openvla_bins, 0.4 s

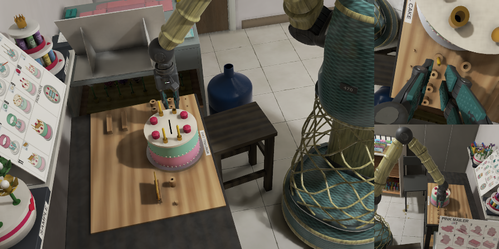R -58 -79 1534, 11 71 69, -98 19 -4, 23. Camera 1104, -11 -71 -69

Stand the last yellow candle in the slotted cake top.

128 131 131 128 127 127 53
